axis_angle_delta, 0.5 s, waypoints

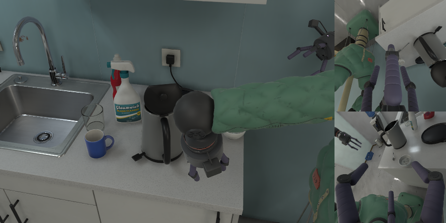R 290 -238 282, 75 52 -41, 55 -84 -6, 102. L 548 247 242, -9 -41 -91, 100 -4 -8, 63. Camera 527 748 772, 18 -78 -60, -98 -22 -1

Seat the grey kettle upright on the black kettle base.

right position: 0.0 0.0 0.0; rotation: 0.46 -0.84 0.28 0.1; gripper: 10.2
left position: 0.2 -6.4 -1.9; rotation: 0.54 -0.15 -0.83 40.6
